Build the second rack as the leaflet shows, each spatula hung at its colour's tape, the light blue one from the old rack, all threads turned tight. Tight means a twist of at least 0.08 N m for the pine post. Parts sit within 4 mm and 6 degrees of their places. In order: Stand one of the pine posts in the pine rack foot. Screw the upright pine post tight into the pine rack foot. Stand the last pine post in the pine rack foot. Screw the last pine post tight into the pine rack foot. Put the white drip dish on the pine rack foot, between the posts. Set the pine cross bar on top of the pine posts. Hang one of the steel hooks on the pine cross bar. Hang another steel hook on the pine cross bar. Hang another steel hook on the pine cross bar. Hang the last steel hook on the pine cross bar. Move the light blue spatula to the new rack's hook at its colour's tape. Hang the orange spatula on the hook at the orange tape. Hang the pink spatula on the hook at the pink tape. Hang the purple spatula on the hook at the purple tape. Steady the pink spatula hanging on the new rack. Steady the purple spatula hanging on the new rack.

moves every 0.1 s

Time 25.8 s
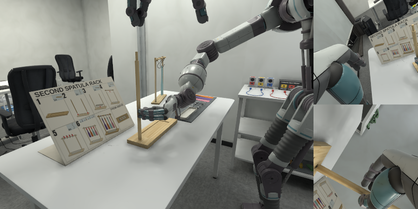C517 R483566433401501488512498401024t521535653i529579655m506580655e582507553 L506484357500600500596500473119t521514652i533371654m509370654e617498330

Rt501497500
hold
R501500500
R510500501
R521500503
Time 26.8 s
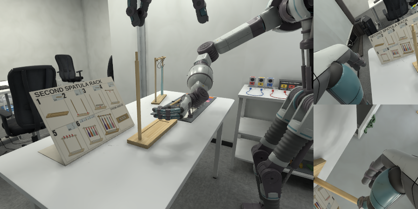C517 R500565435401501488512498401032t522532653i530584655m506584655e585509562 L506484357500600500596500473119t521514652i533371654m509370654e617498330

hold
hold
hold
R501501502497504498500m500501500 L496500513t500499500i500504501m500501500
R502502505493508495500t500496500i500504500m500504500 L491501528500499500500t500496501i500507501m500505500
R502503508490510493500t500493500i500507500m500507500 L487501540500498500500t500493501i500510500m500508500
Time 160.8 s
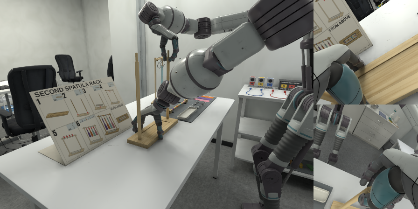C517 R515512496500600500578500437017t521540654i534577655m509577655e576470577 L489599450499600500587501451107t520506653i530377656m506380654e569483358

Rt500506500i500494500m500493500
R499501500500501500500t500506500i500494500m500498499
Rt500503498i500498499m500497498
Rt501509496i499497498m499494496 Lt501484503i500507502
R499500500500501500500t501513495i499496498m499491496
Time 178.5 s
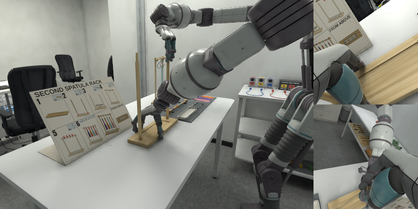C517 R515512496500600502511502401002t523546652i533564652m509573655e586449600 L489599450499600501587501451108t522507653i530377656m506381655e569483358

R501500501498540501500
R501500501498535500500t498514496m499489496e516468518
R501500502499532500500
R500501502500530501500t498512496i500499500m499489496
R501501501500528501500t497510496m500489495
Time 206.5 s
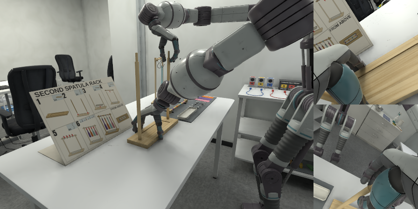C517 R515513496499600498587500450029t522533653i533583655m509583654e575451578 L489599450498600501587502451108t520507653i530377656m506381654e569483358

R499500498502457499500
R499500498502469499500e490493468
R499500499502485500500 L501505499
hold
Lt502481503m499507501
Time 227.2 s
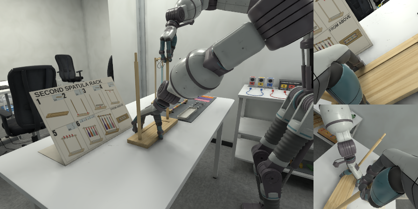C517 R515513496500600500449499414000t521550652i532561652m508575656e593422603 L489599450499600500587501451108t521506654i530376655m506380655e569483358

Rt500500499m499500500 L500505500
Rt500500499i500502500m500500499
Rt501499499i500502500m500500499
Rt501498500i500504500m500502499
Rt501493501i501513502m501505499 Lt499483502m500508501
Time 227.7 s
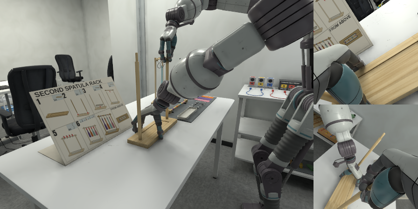C517 R515513496500600500449500414003t520547652i532563651m506578656e593422603 L489599450499600500587501451107t522506654i529376655m506380655e569483358

Rt501487501i501516502m502509498
Rt500488501i501520502m502507499
Rm501502500
Ri500504501m501498500
hold
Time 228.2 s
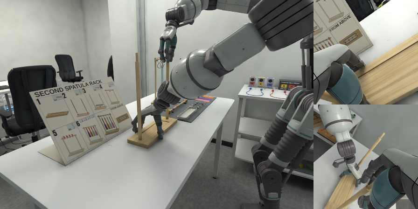C517 R515513496500600500449500414031t521534653i534585654m509584655e593422603 L489599450498600501587502451107t522506654i529376655m506380655e570483358

hold
L499501500500500500500t499492502i500503501m500504501
Lt501500500i500499500m500501500
Lt500501500m500499500
hold
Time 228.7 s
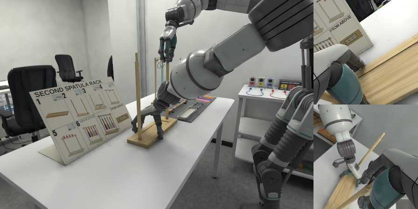C517 R515513496500600500449500414029t521533653i533583654m509583654e593422603 L489599450498600501587502451110t522508653i529376655m506379655e570484358

Li500498500m500499500
L501501500t500499501m500498500
Lt500503500m500494500
Lt500505498i500497499m500490499
Lt500505498i500497499m500490499
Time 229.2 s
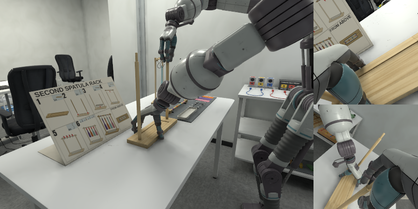C517 R515513496500600500449500414029t521533653i533583654m509583654e593422603 L489599450498600501587502451118t522512652i530374654m506372655e570483358

Lt500502499i500497499m500496499
Lm500501500
Lt501500501
Lt502500501i500499500
Lt500501500
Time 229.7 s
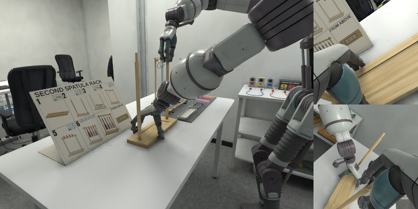C517 R515513496500600500449500414029t521533653i533583654m509583654e593422603 L489599450498600501587502451119t523514652i530370653m506369654e570483358

Lt499500500
hold
L501496500500500499500
L501489500499500498500
L501481500
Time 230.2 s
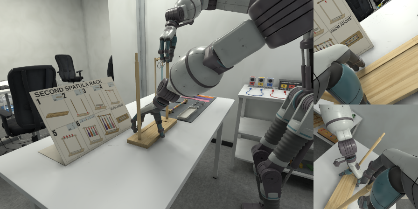C517 R515513496500600500449500414029t521533653i533583654m509583654e593422603 L489596450500600500587500451119t522514652i530370654m506370654e569482357

L501475500
L500474499
L499479499
L500488500
L500495500
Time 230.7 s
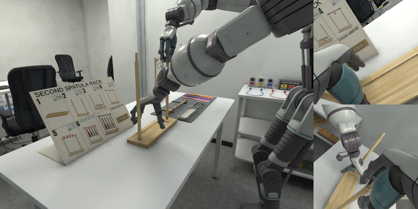C517 R515513496500600500449500414029t521533653i533583654m509583654e593422603 L489585450500600500587500451119t522514652i530370654m506370654e570476354

hold
hold
hold
R500486500 L513497508499501500500t500497501i500503501m500504500e500497499
R500473500 L527493517498501500500t499493501i500507501m500508500e501498498
R501462500 L537489523497501501500t500490501i500510501m500510500e503501498
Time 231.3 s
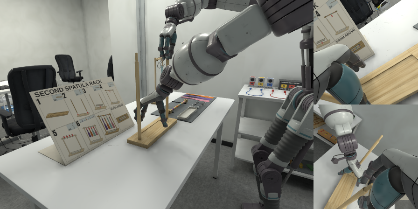C517 R515507496500600500449500414029t521533653i533583654m509583654e594419604 L495584454500600499587499450116t522510653i530374655m506374654e571476353

R502460500 L543489526497501501500t500490500i500510500m500510500e502504499
R500465500 L546489528497501501500t500490500i500509500m500510500e499504502
R499476500 L546490529496502500500t500490500i500509500m500511500
R499488500 L544489529496502500500t500489500i500510500m500511500
L543489529496501500500t500494500i500504500m500505500
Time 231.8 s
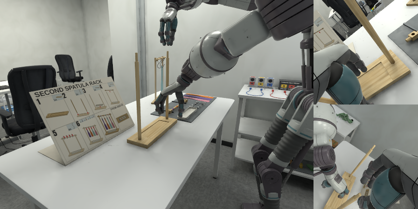C517 R515491496500600500449500414029t521533653i533583654m509583654e597413604 L519578468498600492586498448082t522494653i529391655m506391654e570478355

R500501500 L544490530496501500500t500495500i500504500m500504500
L544489531496502501500t500498500i500501500m500501500e486508521
L543490532496502501500t500492500i500505500m500503500e483508526
L541491534496502500500t500499500i500501500m500501500e481512531
R500501501 L536496538496502500500t500496500i500503500m500502500e479517539
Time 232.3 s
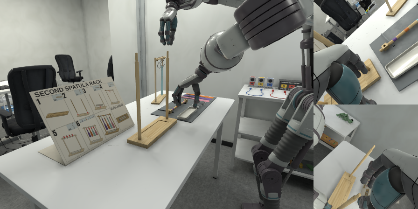C517 R515492495500600500449500414029t521533653i533583654m509583654e597413604 L542572485496599486584496446070t522486653i529396655m506395654e563484367

L527498543t500503500i500499500m500500501e479518545
L511503547502500499500m500500501e483517543
L497509549506499498500m500499500e488518538
L494510549509498498500e492520534
L498509548511497498500e496521530
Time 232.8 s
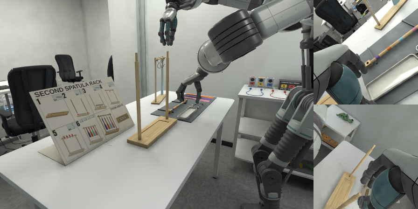C517 R515492496500600500449500414029t521533653i533583654m509583654e597413604 L547574511497600491585497447073t522488653i529395655m506395655e554494388

L502517536509497499500e501521522
L503526522506499500500e505522514
L502530509503500500500e507519506
L501527502502500500500e507514502
L499515500
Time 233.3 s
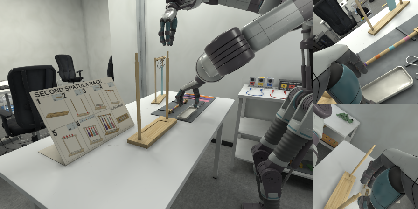C517 R515492496500600500449500414029t521533653i533583654m509583654e597413604 L549586522499600500586501449073t522489653i529395655m506395655e556504396

hold
L500501499
hold
hold
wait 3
R501500500
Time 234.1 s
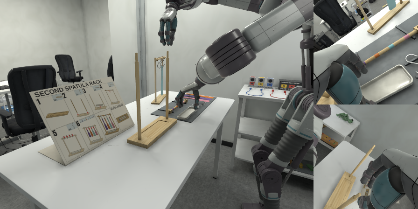C517 R515492496500600500449500414029t521533653i533583654m509583654e597413604 L548588522499600501586502449073t522489653i529395655m506395655e557504396

hold
hold
hold
L500511501
L500520502
L501520501
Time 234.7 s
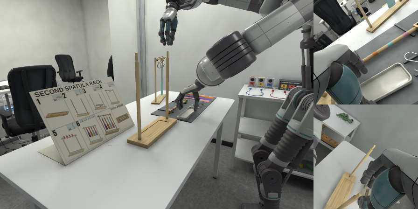C517 R515492496500600500449500414029t521533653i533583654m509583654e597413604 L549592523499600501586501449073t522489653i529395655m506395655e558507397

L499514500500500501500
L499510500e501503502
L500509500e500502502
hold
hold
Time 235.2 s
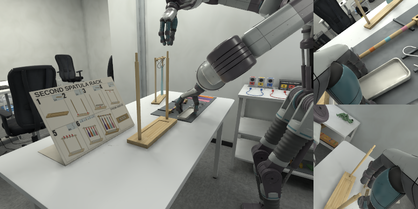C517 R515492496500600500449500414029t521533653i533583654m509583654e597413604 L548597523498600501586502449073t522489653i529395655m506395655e558509398

hold
Lt500496500i500503500m500504500
Lt500494500i500504500m500505500
Li500504500m500505500
L500501500t500495500i500504500m500505500
Lt500496500i500505500m500505500
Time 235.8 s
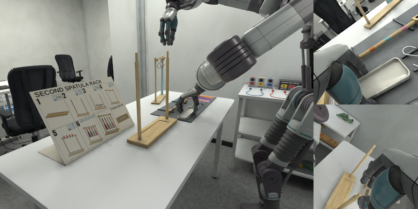C517 R515492496500600500449500414029t521533653i533583654m509583654e597413605 L549597523498600501586502449063t521484653i529401655m506402655e559509398

Lt500496500i500505500m500505500
Lt500496500i500505500m500501500
Lt500495500i501505500m500499500
Lt500499500i501502500
Lt500494499i500504499m500503499
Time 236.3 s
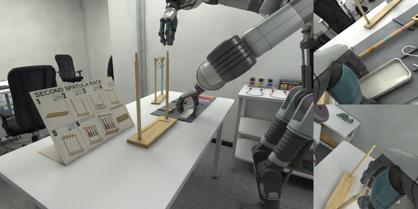C517 R515492496500600500449500414029t521533653i533583654m509583654e597413605 L549597523499600501586501449059t521483653i530405655m506403655e558509398

Lt501488499i499508499m500506499
Lt501482498i499510498m500507499
Lm500505499
Lt502481498i500511498m500506499
Lt502482498
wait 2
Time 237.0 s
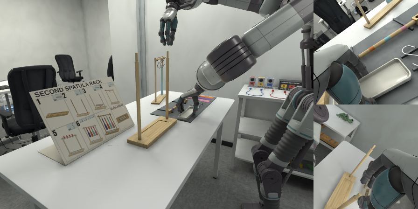C517 R515492496500600500449500414029t521533653i533583654m509583654e597413605 L549597523499600500586501449055t521482653i530407654m505406654e558509398

L500493500
L500485500
L499474500
L500468496e493483494
L501472481498504499500e495476480
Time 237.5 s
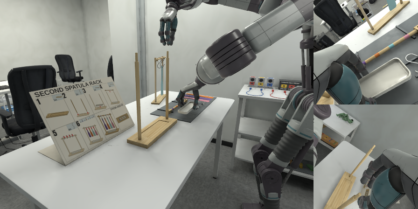C517 R515492496500600500449500414029t521533653i533583654m509583654e597413605 L549586521498600501585502448055t522482653i530407654m505406654e557505396

L501482463497508499500e501473464
L499492451496509499500e508473454
R500500498 L497499447496508498500e512474452
L489501447498505498500e515475453
L482502449499503498500e517477456
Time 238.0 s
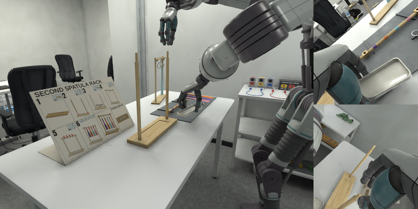C517 R515492495500600500449500414029t521533653i533583654m509583654e597413604 L546583495500600495578497437055t522482653i530407654m505406654e561491373

L472500455499500499500e516478463
L465499460500498500500e514479471
L459498465501497500500
L456498469501495499500
L452496474502494500500
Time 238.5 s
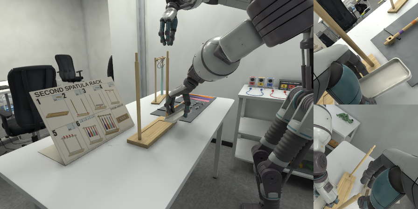C517 R515492496500600500449500414029t521533653i533583654m509583654e597413605 L525583475501600496581497442055t522482653i530407654m505406654e568481358

L450495477502494500500e502488494
L450495480502494500500t500482498e498489498
L450496483502494501500e496492501
L459505486502495501500e496499504
L468512489502496501500
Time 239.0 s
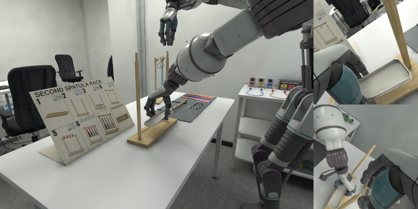C517 R515492496500600500449500414029t521533653i533583654m509583654e597413604 L500583465501600500586500450055t520482653i530407654m505406654e568477357

L482519494
L494523498500499501500
L500515500
hold
hold
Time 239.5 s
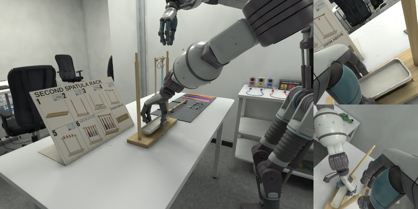C517 R515491496500600500449500414029t521533653i533583654m509583654e597413604 L497590464500600501587501451055t520482653i530407654m505406654e567481360

hold
L501501500
hold
L500501500t503482498
L499502500499499500500
